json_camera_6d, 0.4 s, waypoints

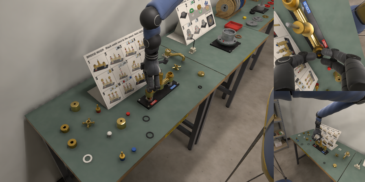R 66 -22 1098, 0 73 68, 26 66 -71, 12, tips 0 -20 158, 15 15 161, -15 14 161. Camera 844, 0 -73 -69
{"arm": {"position": [0.066, -0.022, 1.098], "rotation": [0.965, -0.182, 0.191, 0.264, 0.656, -0.707], "gripper": 0.012, "thumb": [0.000, -0.020, 0.158], "index": [0.015, 0.015, 0.161], "middle": [-0.015, 0.014, 0.161]}}

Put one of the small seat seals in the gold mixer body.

{"arm": {"position": [0.067, -0.022, 1.100], "rotation": [0.965, -0.182, 0.190, 0.263, 0.657, -0.707], "gripper": 0.000, "thumb": [0.000, -0.018, 0.158], "index": [0.015, 0.011, 0.159], "middle": [-0.015, 0.011, 0.159]}}
